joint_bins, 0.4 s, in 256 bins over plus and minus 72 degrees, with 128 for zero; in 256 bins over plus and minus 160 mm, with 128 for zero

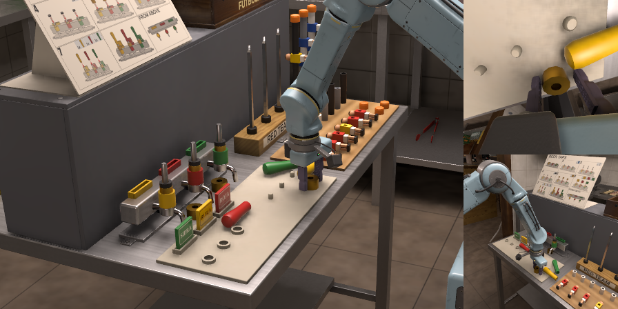R joints 17 52 1 101 -10 31 -9, 562 -149 23, 0 -1 -100, -23 -97 1, 48. Torso joints 576. Base. Camera 8 1260 741, 42 -82 -39, -89 -44 -4

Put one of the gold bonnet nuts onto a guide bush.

128 128 128 128 128 128 128 102 128 128 128 128
